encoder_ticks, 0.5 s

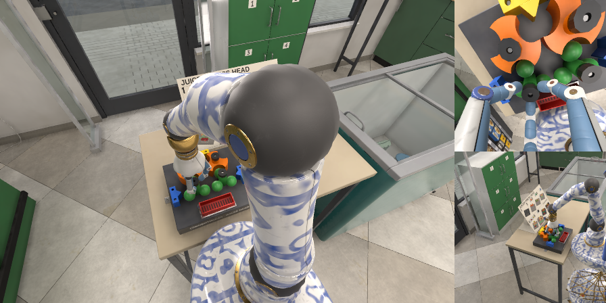R joints -39 6 -22 128 3 46 156, 371 102 115, 0 0 -100, -77 -63 0, 31, tips 0 -24 145, 21 10 144, -20 13 145. Torso joints 525. Base. Head -21 51. Camera 11 124 693, 59 -22 -78, -35 -94 0
1606,2120,1800,3507,2084,2573,3818,31,0,-24,145,21,10,144,-20,13,145,525,0,0,2048,1814,2628

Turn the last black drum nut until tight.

1650,2118,1847,3509,2074,2570,3338,36,0,-26,145,24,13,146,-23,14,146,525,0,0,2048,1813,2628
